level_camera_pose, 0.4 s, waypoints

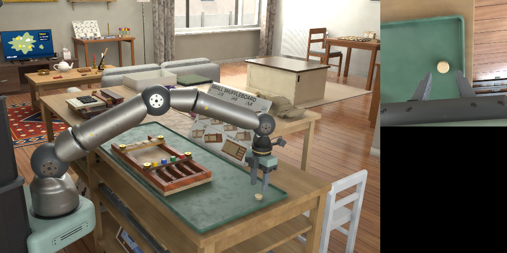R 244 630 1154, 0 100 0, 56 0 -83, 44. Base. Camera 693, 0 34 94, 100 0 0
R561658538500600500556500417044 B500500500

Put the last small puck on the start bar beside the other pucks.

R561667539500600500556500417044
